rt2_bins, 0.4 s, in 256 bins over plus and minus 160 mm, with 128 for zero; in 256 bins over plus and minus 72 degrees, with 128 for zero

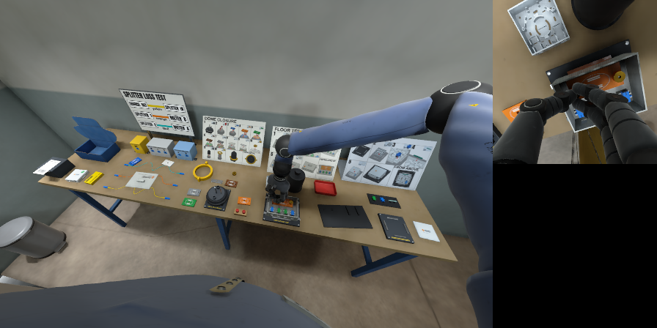R 624 23 71, 0 -1 -100, -29 -96 1, 0, tips 0 -8 176, 15 4 176, -15 6 176. Base. Camera 131 21 852, 64 22 -74, 32 -95 0

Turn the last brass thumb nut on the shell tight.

0 129 128 128 128 128 52 254 128 131 126 128 126 127 128 126 127 128 128 128
